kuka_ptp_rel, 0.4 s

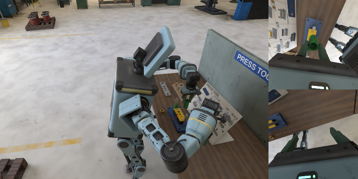R joints 131 73 -101 122 107 -100 50, 345 -350 315, 0 0 -100, 0 -100 0, 110. L joints 105 12 -81 99 96 -99 4, 386 -10 268, -1 0 -100, -99 -10 1, 35. Torso joints 505. Base. Camera -54 -941 1087, 5 80 -60, 100 -6 0

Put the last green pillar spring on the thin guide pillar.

R: PTP_REL {A1 -0.10, A2 -0.04, A3 -0.06, A4 -0.05, A5 -0.04, A6 0.06, A7 -0.03}
L: PTP_REL {A1 -2.75, A2 -4.58, A3 -2.37, A4 -4.85, A5 -3.56, A6 2.40, A7 -0.80}
L: GRIP(22.5)
